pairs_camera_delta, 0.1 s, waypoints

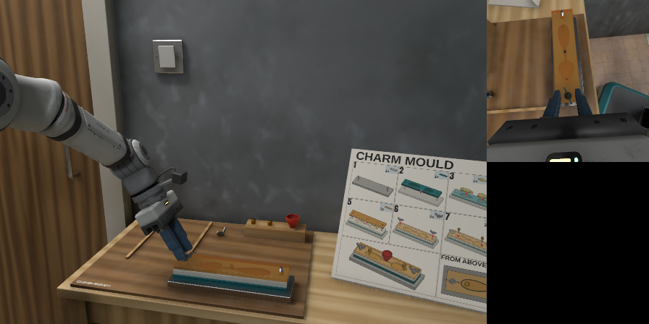R -129 188 855, 48 86 13, -22 27 -94, 28. Base. Camera 498, 0 -96 -28

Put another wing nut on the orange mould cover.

position x=+4 y=-21 z=+5 rotation rx=+0.1 ry=+0.1 rz=+0.2 grip=+4 | base forward=+0 left=+0 turn_left=+0.0
